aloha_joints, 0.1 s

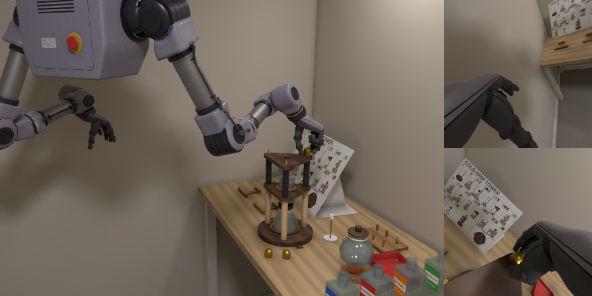R joints 12 18 92 -4 -75 39, 532 -446 303, 0 1 -100, 79 -61 -1, 29, tips 16 25 124, 22 69 125, 5 69 125, -11 40 64, -27 38 58. L joints -27 14 133 7 -68 10, 333 307 291, 0 -1 -100, -100 0 0, 96, tips 15 12 123, 26 -105 124, 5 -106 125, -16 -106 122, -40 -102 103. Torso joints 779. Base. Camera -827 -835 706, 85 45 -27, 47 -88 -1
[-0.468, 0.246, 2.316, 0.123, -1.188, 0.176, 1.00, 0.015, 0.012, 0.123, 0.026, -0.105, 0.124, 0.005, -0.106, 0.125, -0.016, -0.106, 0.122, -0.040, -0.102, 0.103, 0.214, 0.322, 1.605, -0.063, -1.304, 0.672, 0.30, 0.016, 0.025, 0.124, 0.022, 0.069, 0.125, 0.005, 0.069, 0.125, -0.011, 0.040, 0.064, -0.027, 0.038, 0.058, 0.779, 0.000, 0.000, 0.000]

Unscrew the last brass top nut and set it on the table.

[-0.468, 0.247, 2.316, 0.125, -1.188, 0.177, 1.00, 0.015, 0.012, 0.123, 0.026, -0.105, 0.124, 0.005, -0.106, 0.125, -0.016, -0.106, 0.122, -0.040, -0.102, 0.103, 0.332, 0.201, 1.439, -0.382, -1.480, 1.092, 0.31, 0.015, 0.025, 0.125, 0.022, 0.068, 0.125, 0.005, 0.068, 0.125, -0.011, 0.040, 0.065, -0.027, 0.038, 0.059, 0.779, 0.000, 0.000, 0.000]
